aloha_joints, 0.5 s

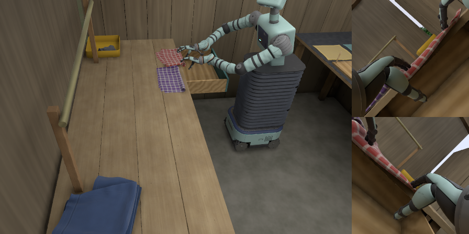R joints 46 52 -51 90 -15 -48 109, 675 -255 784, 67 0 -74, 74 0 67, 78, tips 13 -7 104, 17 82 106, 4 85 106. L joints 64 6 -57 61 -19 -58 103, 674 -86 782, 66 -11 -75, -74 12 -67, 78, tips 13 6 104, 18 -84 104, 3 -86 105. Torso joints 170. Base. Camera 1062 1789 1893, -13 -74 -66, -99 14 4
[1.110, 0.099, -0.988, 1.058, -0.333, -1.015, 1.794, 0.97, 0.013, 0.006, 0.104, 0.018, -0.084, 0.104, 0.003, -0.086, 0.105, 0.805, 0.904, -0.882, 1.572, -0.267, -0.835, 1.894, 0.96, 0.013, -0.007, 0.104, 0.017, 0.082, 0.106, 0.004, 0.085, 0.106, 0.170, 0.000, 0.000, 0.000]

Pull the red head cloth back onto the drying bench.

[1.124, 0.095, -0.980, 1.044, -0.319, -1.007, 1.781, 0.72, 0.013, -0.004, 0.104, 0.018, -0.072, 0.105, 0.003, -0.075, 0.105, 0.821, 0.904, -0.882, 1.563, -0.248, -0.828, 1.879, 0.78, 0.013, 0.003, 0.105, 0.017, 0.083, 0.106, 0.004, 0.076, 0.105, 0.170, 0.000, 0.000, 0.000]
